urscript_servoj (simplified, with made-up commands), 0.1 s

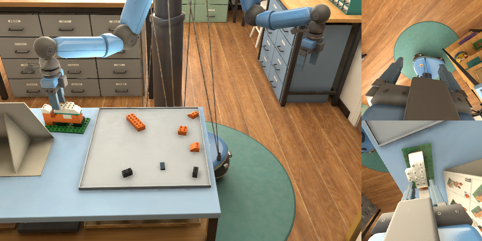R joints 91 22 83 0 -105 -134, 71 -704 965, 0 0 -100, 69 -73 0, 39. L joints 0 21 92 0 -113 0, 551 217 1007, 0 0 -100, 0 -100 0, 94. Torso joints 794. Base. Camera 1158 -1092 1698, -58 55 -60, 67 74 2
right: servoj([1.5894, 0.3881, 1.4440, 0.0006, -1.8299, -2.3462])
right: rq_move(148)
left: servoj([0.0032, 0.3665, 1.6124, -0.0001, -1.9793, -0.0033])
left: rq_move(0)
set_torso([0.794])
set_base([0.000, 0.000, 0.0000])

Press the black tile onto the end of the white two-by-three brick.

right: servoj([1.5447, 0.3801, 1.5265, -0.0001, -1.9044, -2.3105])
right: rq_move(126)
left: servoj([0.0036, 0.3676, 1.6095, 0.0001, -1.9779, -0.0035])
set_base([0.000, 0.000, 0.0004])
